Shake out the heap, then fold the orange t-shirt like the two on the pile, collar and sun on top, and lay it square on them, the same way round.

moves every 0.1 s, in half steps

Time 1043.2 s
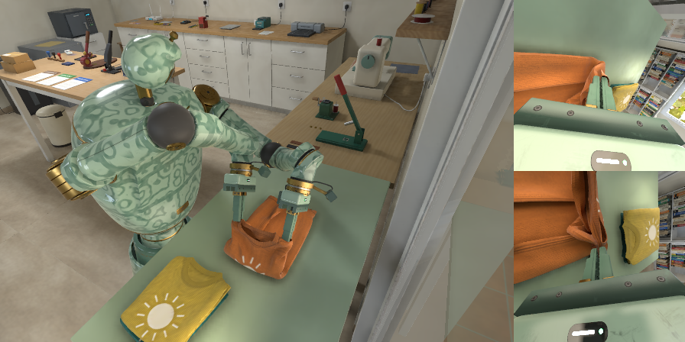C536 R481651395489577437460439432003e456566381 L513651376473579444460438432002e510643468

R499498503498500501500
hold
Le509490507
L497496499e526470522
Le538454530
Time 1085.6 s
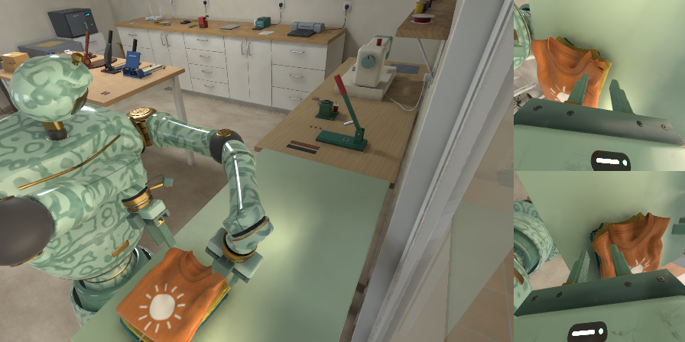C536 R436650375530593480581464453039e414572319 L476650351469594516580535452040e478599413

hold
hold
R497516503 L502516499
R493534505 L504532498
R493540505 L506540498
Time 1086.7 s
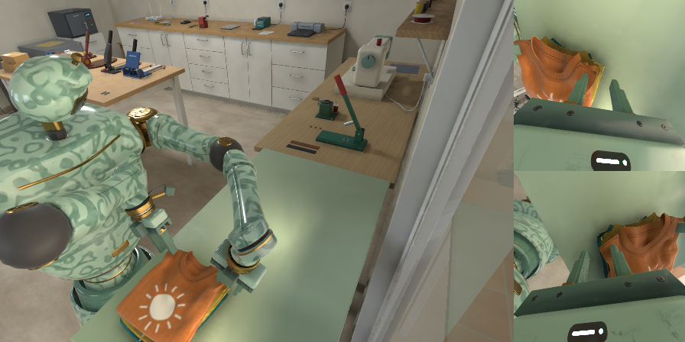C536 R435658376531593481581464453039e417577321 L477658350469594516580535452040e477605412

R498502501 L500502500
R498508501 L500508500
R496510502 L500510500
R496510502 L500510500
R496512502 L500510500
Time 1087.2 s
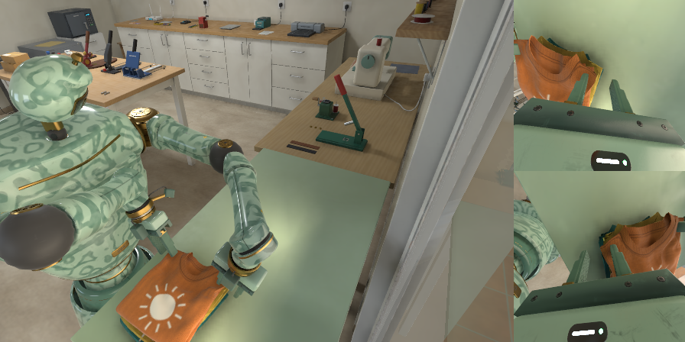C536 R435660376531593481580464453039e418578322 L478660350469594516580535452040e477606412

R498512501 L500510500
R498510501 L502510499
R498508501 L502512499
R498506501 L500512500
R500500500 L500500500
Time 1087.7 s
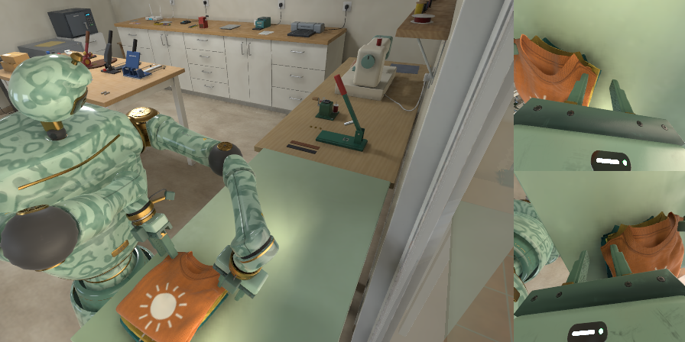C536 R434663376531593480580463453040e418580322 L478663350469594516580535452040e476608411

R500498500 L500498500
hold
hold
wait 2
R500498500500500500503 L498496501500500500503
R498482501 L498480501
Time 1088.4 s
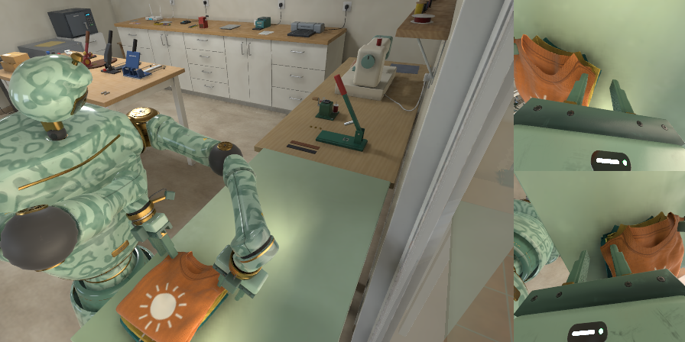C536 R434662376531593480580463453039e418579322 L478662350469594516580535452043e476607411

R497464499500500500509 L497464499499500498505
R496456495 L496456495
R495458493500500500509 L493456494500500500509
R493462483 L488460486
R491462473500500500509 L481464480500500500509
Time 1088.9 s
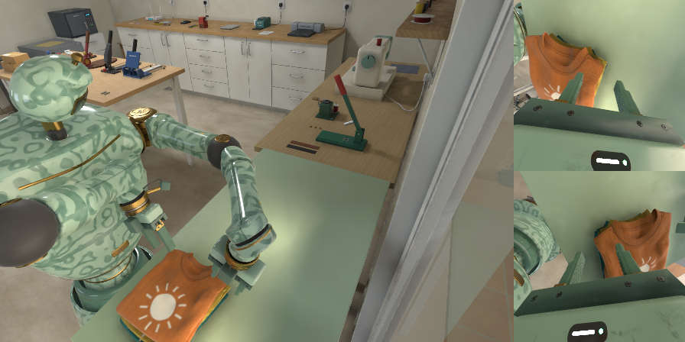C536 R433652374531593480580463453057e414573319 L477652348469594516580535452057e476601410

R488468466 L476470473
R487478462500500500508 L473476470500500500508
R487488462501500502500 L473486472499500498500
R488494464502500506508 L472492473500500496508
R489498461504500505500 L470494473500500494500
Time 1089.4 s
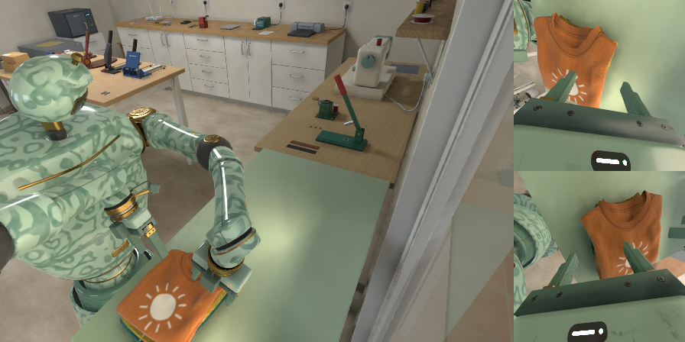C536 R430647364529594482581466453082e406570307 L470647341471594516581533452082e470598403

R490498459504500505508 L469496472498500494508
R491498456504502505500 L466498469498500494500
R490498459502502506500 L466498470
R491500473502500504500 L478498483
L491498495499500498500
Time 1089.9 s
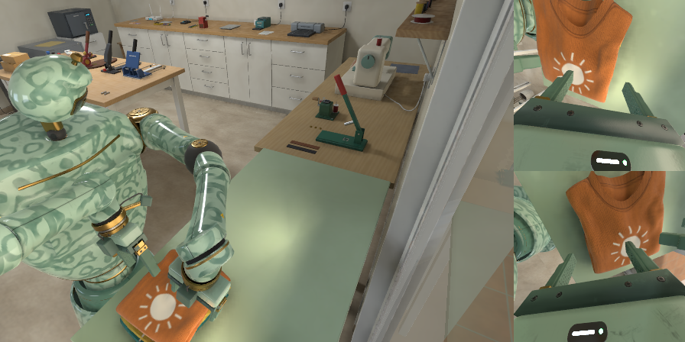C536 R427647354525596485582471451090e397571296 L462646333475596515582530451090e465597397

hold
R501498502
R500500500 L498502501
R500514500 L498514501
R500528500 L501528502
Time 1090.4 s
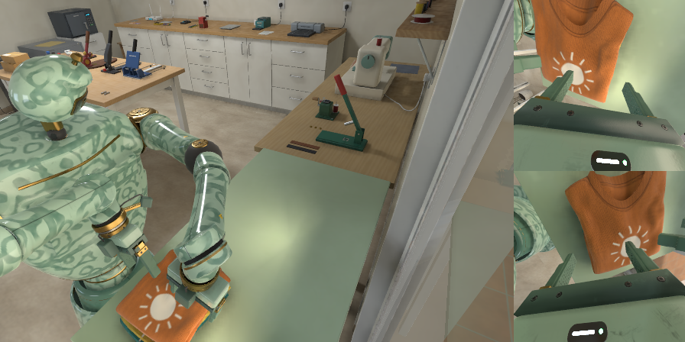C536 R428648354525596485582471451090e398572296 L462648333475596515582529451090e465597397

R498534501 L501534502
R499534503 L500534500
R499534503 L498536501
R500530500 L498534501
R498518501 L498520501
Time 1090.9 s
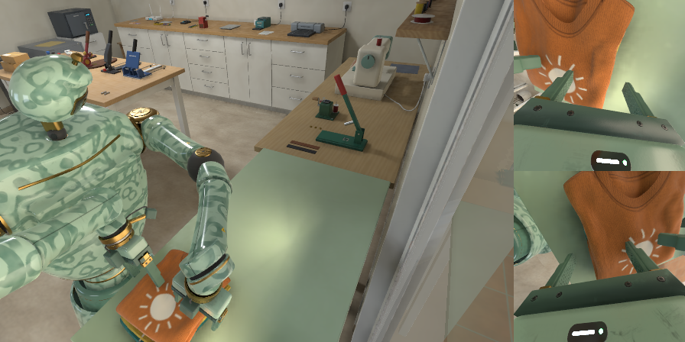C536 R428657354525596485582471451090e401578297 L462657334475596515582529451090e465604397

R498506501
hold
hold
hold
R500502500 L500502500
R498508501 L500508500
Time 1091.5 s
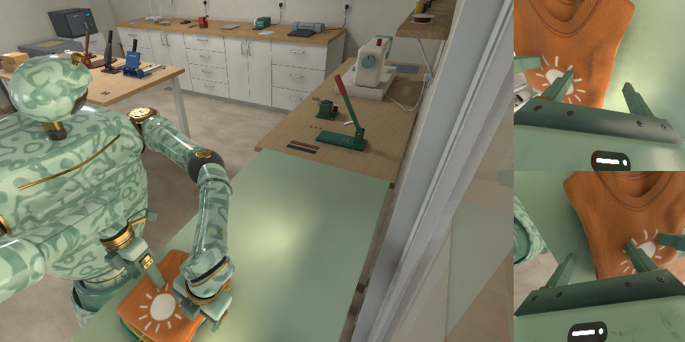C536 R428658354525596485582471451090e402578297 L462658334475596515582529451090e465604397

R498510501 L498510501
R498510501 L498510501
R498510501 L500510500
R500512500 L500510500
R500512500 L498510501
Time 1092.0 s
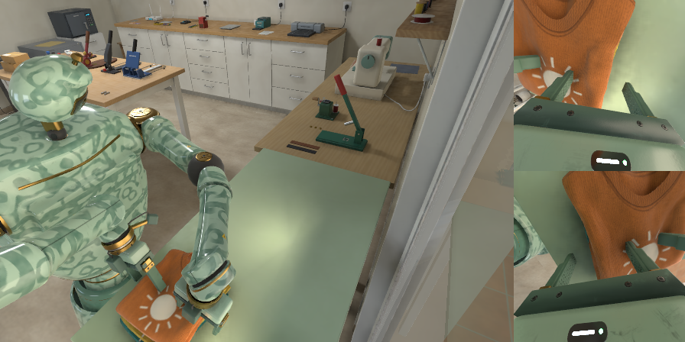C536 R428661354525596485582471451090e403580297 L462661333475596515582529451090e465606397

R499510503 L498510501
R499510503 L501510502
R500510500 L500510500
R500508500 L500508500
R498498501 L500496500
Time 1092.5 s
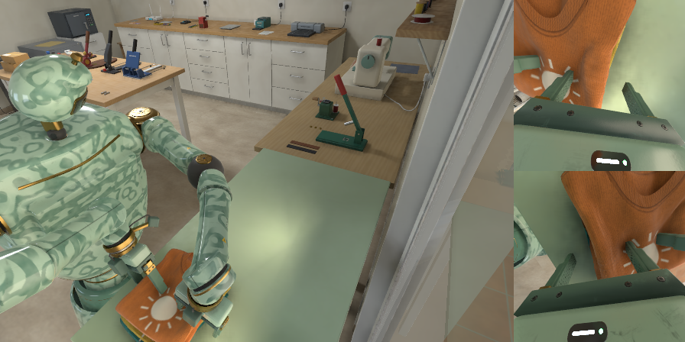C536 R428663354526595485582470451091e404582297 L462664333475596515582529451090e465608397

hold
hold
hold
hold
hold
R498470501 L498468501
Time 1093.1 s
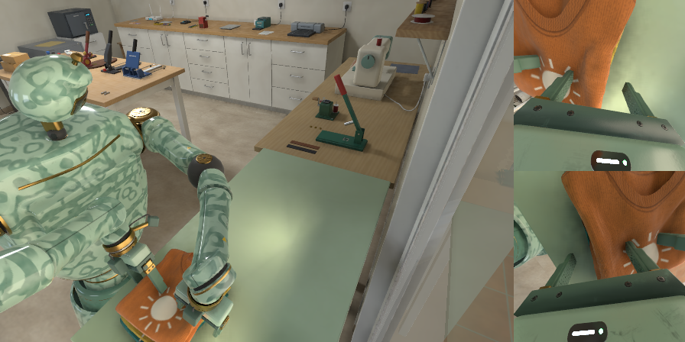C536 R428663354526595485582470451091e403581297 L462663333475596515582529451090e465607397

R498438501501500502505 L499436503500500500505
R499426498 L500424504
R499428492500500500514 L503428507500500500510
R499430481 L510430520
R498432473500500500506 L517432532500500500506
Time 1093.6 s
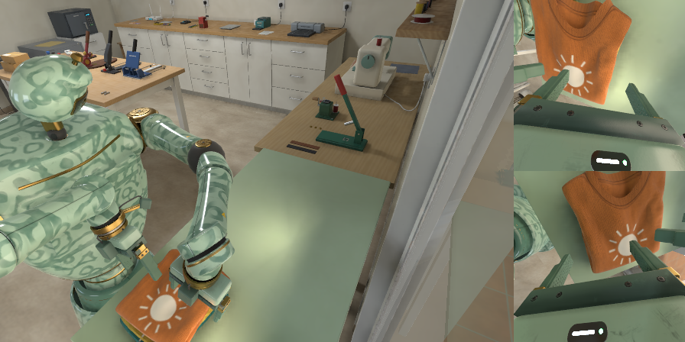C536 R427645352525596485582471451104e395571294 L463645335475596515582529451104e467597399

R497444467 L520442539
R495456465 L523454540499500498500
R492466464499500503500 L524466542
R492470464500500504500 L523472545498500496500
R491474463 L522474549498500496500
